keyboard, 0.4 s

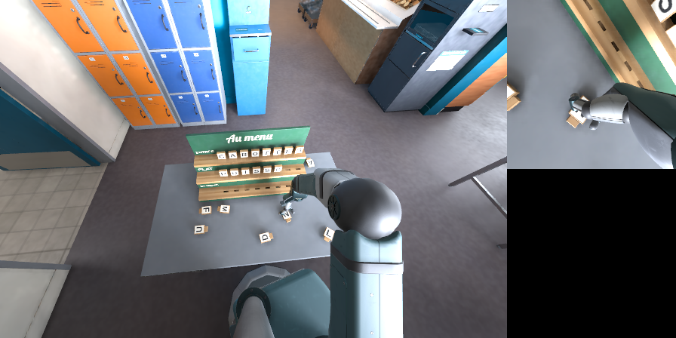R 179 801 254, 18 80 -58, -24 60 76, 0, tips 64 55 105, 21 43 63, 5 41 112. Base. Head 70 58. Camera 828, 0 84 54, 100 0 0

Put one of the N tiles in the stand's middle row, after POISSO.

> a1 f15 s1 thumb 0 -1 0
